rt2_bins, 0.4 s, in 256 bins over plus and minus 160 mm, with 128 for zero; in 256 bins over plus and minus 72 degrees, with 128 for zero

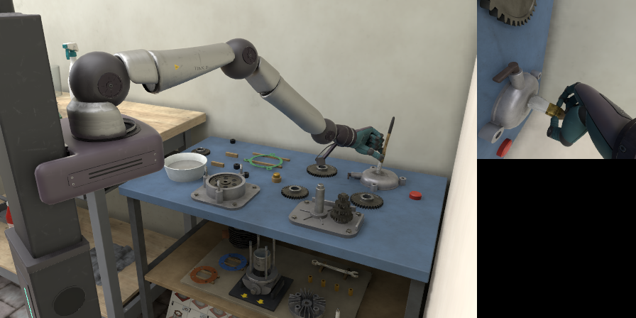R 856 -202 91, 46 -79 -41, 86 51 0, 11, tips 18 28 107, 18 64 108, 6 45 64, -10 43 57, -22 42 51. Base. Camera -256 -797 572, 60 70 -38, 76 -65 -1

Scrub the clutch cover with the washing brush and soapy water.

0 126 129 128 128 128 128 255 128 128 128 128 128 128 128 128 128 128 128 128 128 128 128 128 128 128
